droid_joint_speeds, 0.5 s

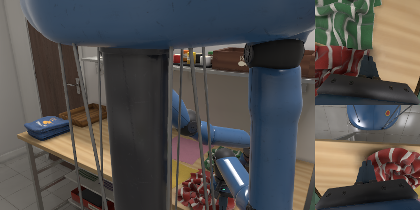R joints -36 -17 107 -4 -85 26, 308 -69 46, 12 0 -99, -18 98 -2, 2. L joints -39 34 40 -11 -62 -138, 557 -115 46, 28 0 -96, -1 -100 0, 2. Torso joints 818. Base. Camera -517 -304 724, 80 51 -30, 53 -85 -2

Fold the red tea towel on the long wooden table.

[0.00, 0.00, 0.01, 0.00, -0.01, 0.00, 0.99, 0.00, -0.01, 0.02, 0.00, -0.01, 0.00, 0.96, 0.035, 0.000, 0.000, 0.000]
